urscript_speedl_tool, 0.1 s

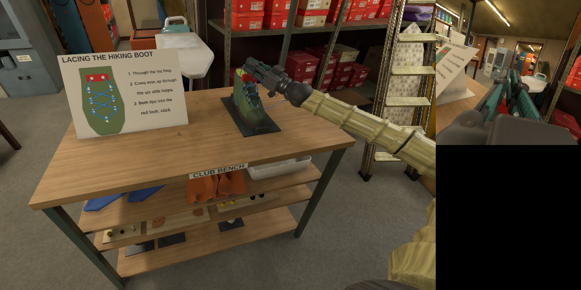R 128 265 820, -75 -27 60, 62 0 78, 5. Camera 473, 0 63 77, 100 0 0

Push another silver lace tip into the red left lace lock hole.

speedl(in_tool([0.000, 0.000, 0.000, 0.00, 0.00, 0.00]), a=5)
rq_move(255)
